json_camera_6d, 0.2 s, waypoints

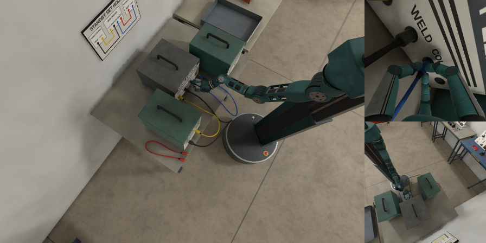R 87 -291 1372, -71 -31 63, 25 -95 -18, 13, tips 0 -17 152, 8 5 150, -17 10 152. Base. Camera 2102, -3 -29 -96
{"arm": {"position": [0.087, -0.291, 1.372], "rotation": [-0.652, -0.034, -0.757, 0.254, -0.951, -0.175], "gripper": 0.013, "thumb": [0.000, -0.017, 0.152], "index": [0.008, 0.005, 0.150], "middle": [-0.017, 0.010, 0.152]}, "base": [0.000, 0.000, 0.000]}

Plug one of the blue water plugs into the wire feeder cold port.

{"arm": {"position": [0.089, -0.290, 1.372], "rotation": [-0.659, -0.039, -0.751, 0.251, -0.953, -0.171], "gripper": 0.015, "thumb": [0.000, -0.018, 0.152], "index": [0.009, 0.006, 0.150], "middle": [-0.018, 0.010, 0.152]}, "base": [0.000, 0.000, 0.000]}
